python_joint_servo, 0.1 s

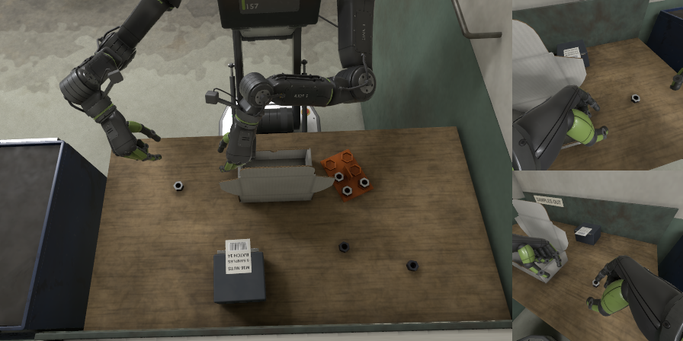R joints 23 48 6 103 81 -85 19, 471 -309 976, -9 57 -81, 99 14 -1, 22, tips 15 21 125, 15 72 125, 6 43 74, -10 40 66, -22 39 60. L joints 59 3 -62 94 33 -84 87, 488 -144 931, -10 -49 -86, -99 -8 16, 21, tips 15 -22 124, 15 -72 125, 6 -43 74, -10 -40 66, -21 -39 59. Torso joints 396. Base. Camera 888 -31 1774, -39 -3 -92, 2 100 -4
right.servo_j([0.397, 0.844, 0.108, 1.796, 1.409, -1.476, 0.337])
right.gripper.move(0.022)
right.move_thumb(0.015, 0.021, 0.125)
right.move_index(0.015, 0.072, 0.125)
right.move_middle(0.006, 0.043, 0.074)
right.move_ring(-0.010, 0.040, 0.066)
right.move_little(-0.022, 0.039, 0.060)
left.servo_j([1.024, 0.048, -1.075, 1.636, 0.570, -1.473, 1.527])
left.gripper.move(0.021)
left.move_thumb(0.015, -0.022, 0.124)
left.move_index(0.015, -0.072, 0.125)
left.move_middle(0.006, -0.043, 0.074)
left.move_ring(-0.010, -0.040, 0.066)
left.move_little(-0.021, -0.039, 0.059)
torso.move(0.396)
base.move(0.000, 0.000, 0.000)

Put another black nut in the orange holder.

right.servo_j([0.406, 0.844, 0.106, 1.748, 1.453, -1.498, 0.282])
right.move_thumb(0.015, 0.020, 0.124)
right.move_middle(0.007, 0.044, 0.075)
right.move_little(-0.021, 0.039, 0.060)
left.servo_j([1.043, -0.032, -1.164, 1.495, 0.499, -1.297, 1.574])
left.move_little(-0.022, -0.039, 0.059)
torso.move(0.395)
